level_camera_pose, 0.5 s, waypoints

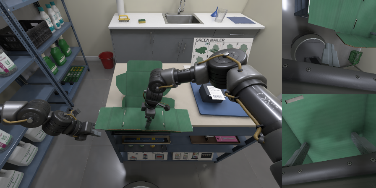R 37 625 383, -12 99 1, -4 0 -100, 110. L -217 600 265, 50 85 16, 87 -50 -2, 0. Base. Head 0 48. Camera 1520, 0 74 67, 100 0 0
R509656346488599501496500400110 L446650316550585516587450498000 B500500500 E500500

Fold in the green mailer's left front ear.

R510659345488599501496500400110 L451652314550585515587450498000
